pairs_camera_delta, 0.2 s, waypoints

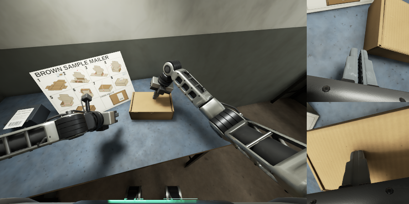R 8 -30 594, -35 55 76, 94 23 26, 0. L -183 62 488, 19 -2 98, 97 -12 -19, 4. Base. Head 0 49. Camera 518, 0 -66 -75

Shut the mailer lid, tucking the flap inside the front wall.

R: position x=+0 y=+5 z=+6 rotation rx=-0.3 ry=+0.1 rz=+0.1 | L: position x=-40 y=+0 z=+0 rotation rx=+2.5 ry=-7.1 rz=+5.6 grip=+6 | base forward=+0 left=+0 turn_left=+0.0 | head pan=+0.1 tilt=+0.0
